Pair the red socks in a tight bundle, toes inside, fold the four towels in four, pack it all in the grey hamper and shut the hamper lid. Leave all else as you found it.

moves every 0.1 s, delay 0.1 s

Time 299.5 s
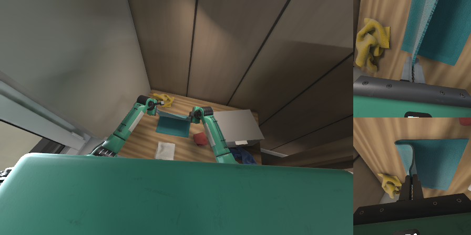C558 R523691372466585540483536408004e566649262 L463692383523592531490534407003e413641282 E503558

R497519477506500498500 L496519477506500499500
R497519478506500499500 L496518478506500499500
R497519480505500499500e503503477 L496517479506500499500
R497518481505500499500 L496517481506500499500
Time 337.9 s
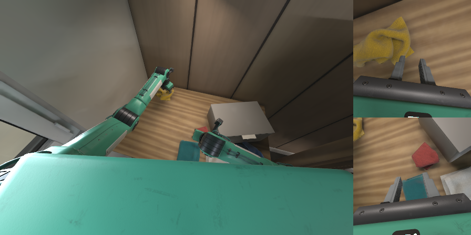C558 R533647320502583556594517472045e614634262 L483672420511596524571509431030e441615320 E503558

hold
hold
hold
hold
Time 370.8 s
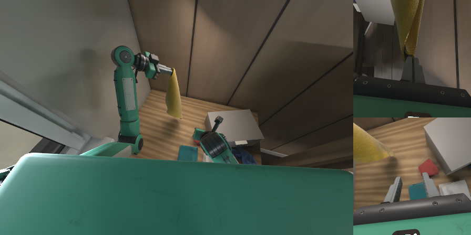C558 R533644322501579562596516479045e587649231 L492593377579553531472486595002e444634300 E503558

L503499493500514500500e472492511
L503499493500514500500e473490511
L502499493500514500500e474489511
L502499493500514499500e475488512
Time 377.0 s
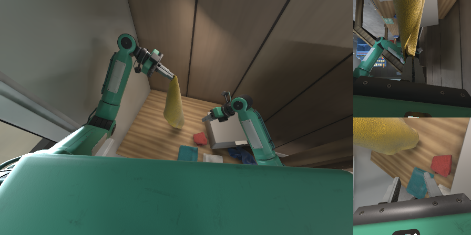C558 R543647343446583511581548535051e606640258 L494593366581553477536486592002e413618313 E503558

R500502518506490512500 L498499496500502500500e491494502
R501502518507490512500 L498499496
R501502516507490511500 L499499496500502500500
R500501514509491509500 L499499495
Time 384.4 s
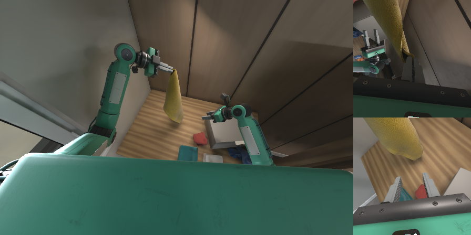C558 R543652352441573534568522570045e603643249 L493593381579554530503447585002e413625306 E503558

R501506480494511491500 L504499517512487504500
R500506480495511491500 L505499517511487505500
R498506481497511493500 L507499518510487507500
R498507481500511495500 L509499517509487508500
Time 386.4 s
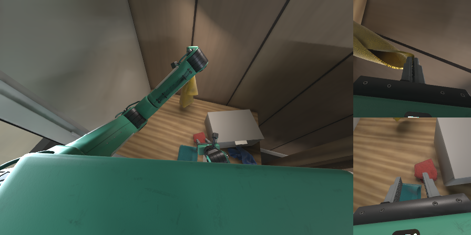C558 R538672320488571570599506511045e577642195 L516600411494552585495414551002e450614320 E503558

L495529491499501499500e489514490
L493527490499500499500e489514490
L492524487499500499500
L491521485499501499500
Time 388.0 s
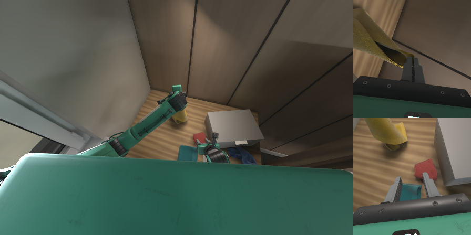C558 R538671320488571570599506511045e577642195 L500635382500557582492418557002e427638294 E503558

L488514479e483506485
L489513481499501500500e485505485
L493509487e491503489
Le497501497
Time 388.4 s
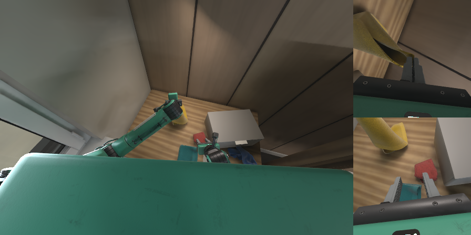C558 R538671320488571570599506511045e577643195 L495641375501558581492419558002e420641286 E503558

hold
hold
hold
R500499499
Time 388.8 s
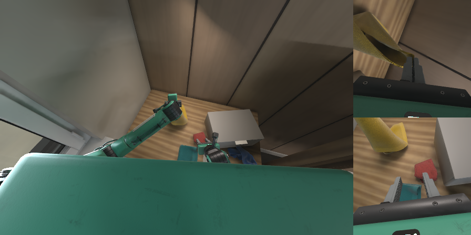C558 R538671320488571569599506511045e577642195 L495641374501559581492419558002e419641286 E503558

hold
hold
hold
hold
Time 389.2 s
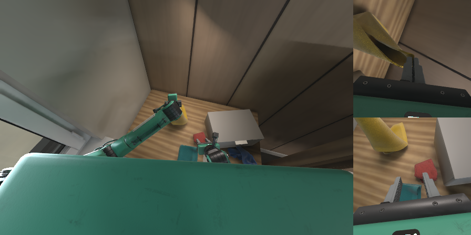C558 R538671321488571570599506511045e577642196 L495641374501559581492419558002e419641286 E503558

hold
hold
hold
hold
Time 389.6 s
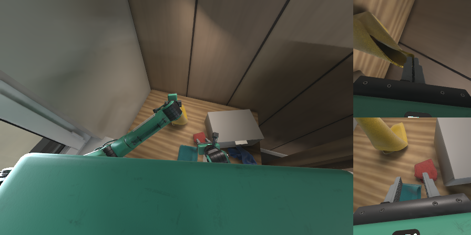C558 R538671321488571570599506511045e577642195 L495641374501559581492419558002e419641286 E503558

hold
hold
hold
L500497500499500499500
L504487508496500500500
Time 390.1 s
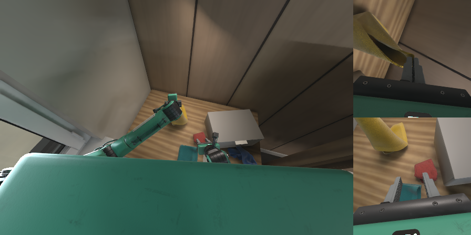C558 R538671321488571570599506511045e577642195 L495641374501559581492419558002e419641286 E503558

L509476517493500501500
L511470521491501501500e524483535
L510469519490501501500e522481534
L507468516490501501500e521480532
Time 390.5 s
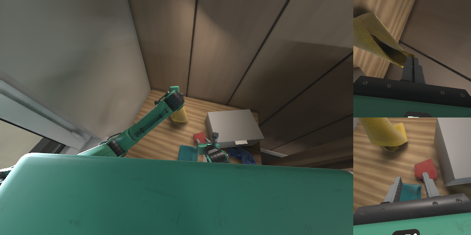C558 R538671321488571570599506511045e577642196 L498634380501565576493425565002e426637295 E503558

L506468512490501501500e521480529
L503468508490501501500e519480527
R499499499501500500500 L502468505491502500500e517481524
R497501502503501499500 L500468501494503497500e510485517
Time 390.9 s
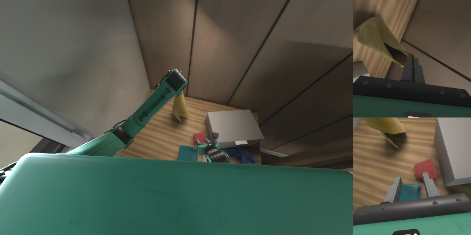C558 R538671320488571570599506511045e577642195 L500621386501575566495434575002e434629307 E503558

R492503505505501499500 L498467499498504494500e503490511
R486504509506501499500 L495465497499505492500e499492508
R481507512507500499500 L493465496500505492500
R479508516507500499500 L492466496500505492500
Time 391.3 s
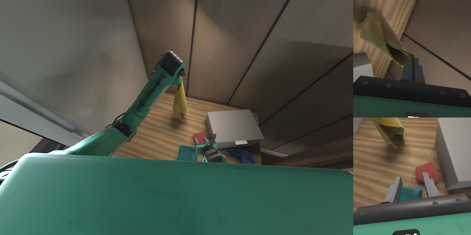C558 R535673323490567574599505510045e573643195 L500608387510579561495439579002e436624312 E503558

R479509517507501499500 L493468496500505492500
R481508516507501499500 L494469496500506492500
R482508514506501499503 L494471495501506492500
R485506513505501499500 L495474495504507491500e492500500
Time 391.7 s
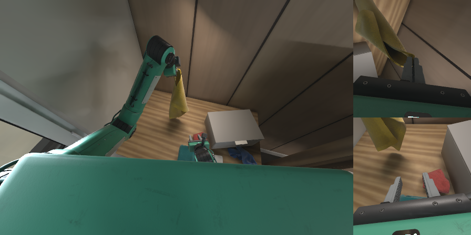C558 R527677330491559580600502509045e563645197 L497595386523577560494440579002e436622314 E503558

R487505512505501499500 L495476494507509490500
R489505511505501500500 L495478494509510489500
R489506511504501500504 L495479494509510489500
R491505511504501500500 L497480494509510489500
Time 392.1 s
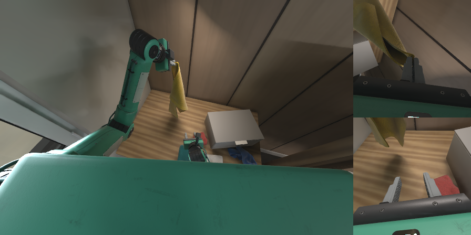C558 R521680335493554584600501508048e554645200 L495585384541567562494434575002e433623313 E503558

R492505511504501500503 L497481493509510489500
R493505511504501500500 L497483493509510488500
R493504510504500500500 L497485493509509489500
R496502505 L498490495506506493500
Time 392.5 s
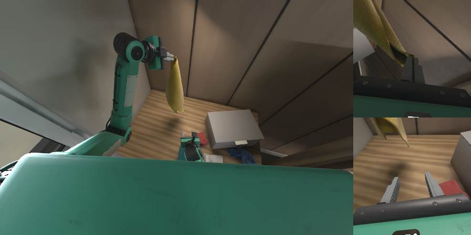C558 R518682340494549587600500506055e547646203 L494578382559551563493426567002e430627308 E503558

R499500501501500500500
hold
hold
hold
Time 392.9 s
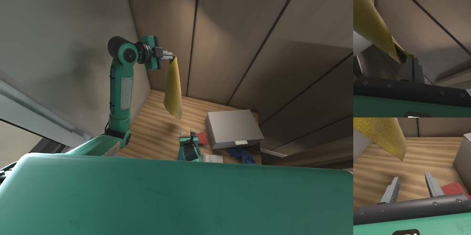C558 R517683342494547588600500507055e545646204 L493575381565544562492423563002e430629306 E503558

hold
L501499498
hold
hold
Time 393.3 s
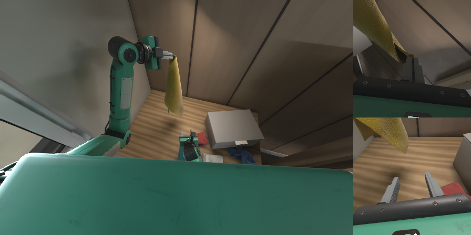C558 R517683342494547588600500506055e545646204 L493576381565544562492423564002e430629306 E503558

L501499498
hold
hold
hold
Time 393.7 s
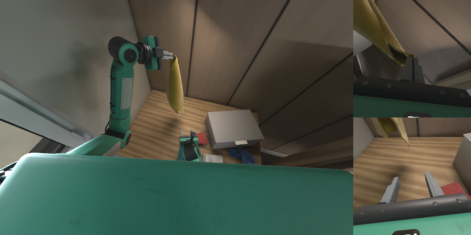C558 R517683342494547588600500506055e545646204 L493576381565544562492423564002e430629306 E503558

hold
hold
hold
hold
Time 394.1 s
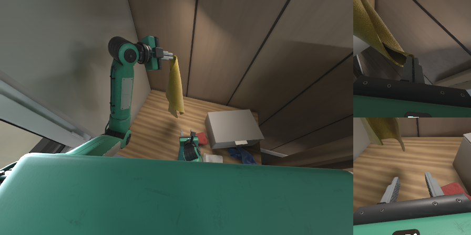C558 R517683342494547588600500506055e545646204 L493576381565544562492423564002e430629306 E503558

hold
hold
hold
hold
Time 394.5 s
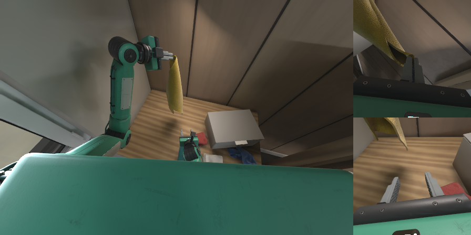C558 R517683342494547588600500506055e545646204 L493576381565544562492423564002e430629306 E503558

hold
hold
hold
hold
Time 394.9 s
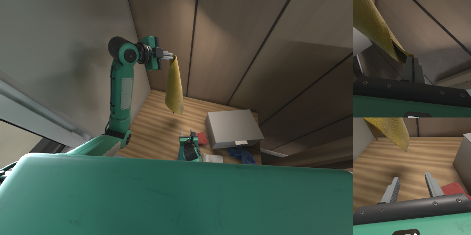C558 R517683342494547588600500506055e545646204 L493576381565544562492423564002e430629306 E503558

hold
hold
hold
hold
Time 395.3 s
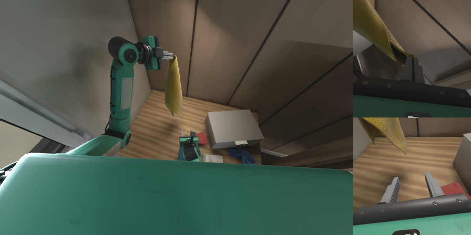C558 R517683342494547588600500506055e545646204 L493576381565544562492423564002e430629306 E503558

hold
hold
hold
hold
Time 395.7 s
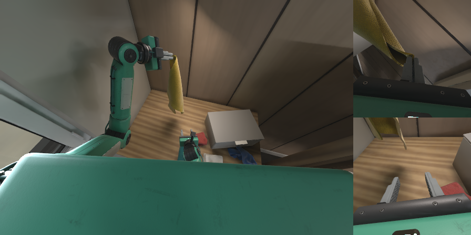C558 R517683342494547588600500506055e545646204 L493576381565544562492423564002e430629306 E503558

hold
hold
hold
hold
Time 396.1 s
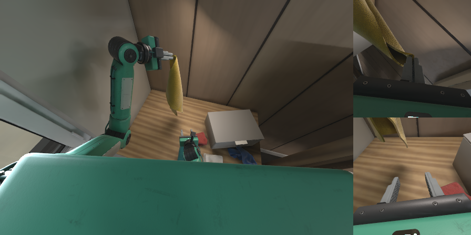C558 R517683342494547588600500506055e545646204 L493576381565544562492423564002e430629306 E503558

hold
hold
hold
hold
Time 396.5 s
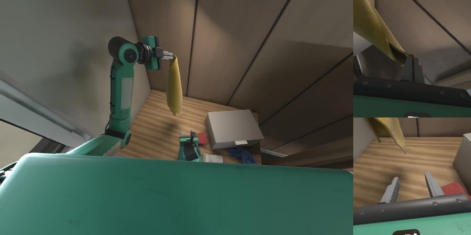C558 R517683342494547588600500506055e545646204 L493576381565544562492423564002e430629306 E503558

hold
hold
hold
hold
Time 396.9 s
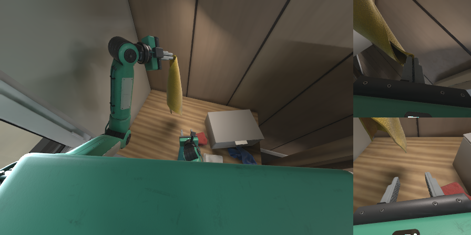C558 R517683342494547588600500506055e545646204 L493576381565544562492423564002e430629306 E503558

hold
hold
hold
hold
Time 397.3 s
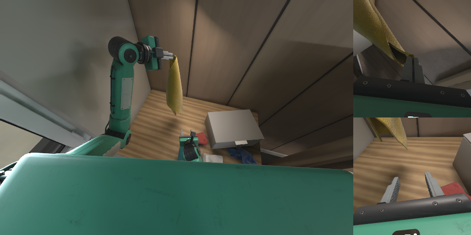C558 R517683342494547588600500506055e545646204 L493576381565544562492423564002e430629306 E503558

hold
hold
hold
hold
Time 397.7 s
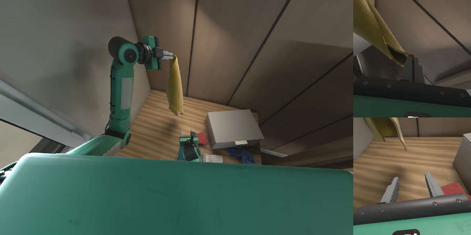C558 R517683342494547588600500506055e545646204 L493576381565544562492423564002e430629306 E503558

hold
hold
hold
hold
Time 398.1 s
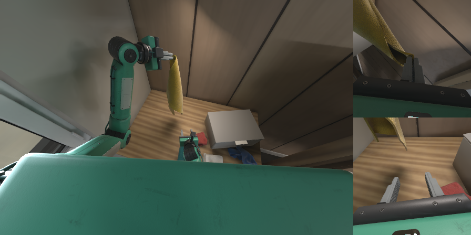C558 R517683342494547588600500506055e545646204 L493576381565544562492423564002e430629306 E503558

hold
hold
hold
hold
